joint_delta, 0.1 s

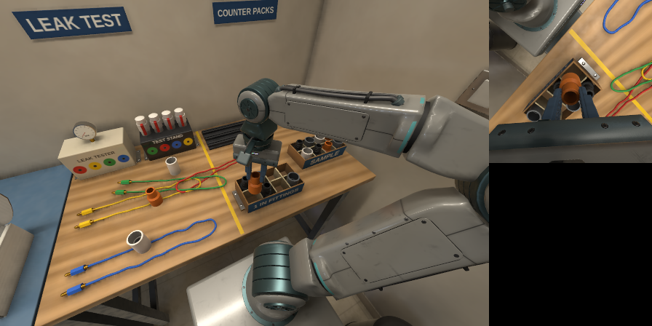R joints -59 -40 -44 131 -26 82 69, 284 -59 151, -1 0 -100, 67 75 -1, 27. Torso joints 385. Base. Head -26 46. Camera -4 115 548, 63 -30 -72, -43 -90 0

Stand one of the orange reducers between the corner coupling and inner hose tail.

R523475443473456523453473 T499 B500500500 E500500
